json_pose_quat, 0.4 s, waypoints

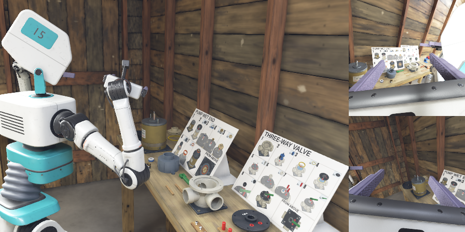R 250 -337 463, 82 56 -7, 51 -79 -33, 128. L 270 104 471, 29 -95 -7, -88 -30 37, 128. Base. Camera -684 -1188 656, 80 54 -25, 56 -83 2
{"right": {"position": [0.250, -0.337, 0.463], "rotation": [0.308, -0.725, -0.095, -0.609], "gripper": 0.128}, "left": {"position": [0.270, 0.104, 0.471], "rotation": [0.501, 0.660, -0.316, 0.462], "gripper": 0.128}, "base": [0.000, 0.000, 0.000]}

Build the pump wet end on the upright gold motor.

{"right": {"position": [0.250, -0.336, 0.462]}, "left": {"position": [0.270, 0.105, 0.471], "rotation": [0.501, 0.660, -0.315, 0.462]}, "base": [0.006, 0.000, -0.069]}
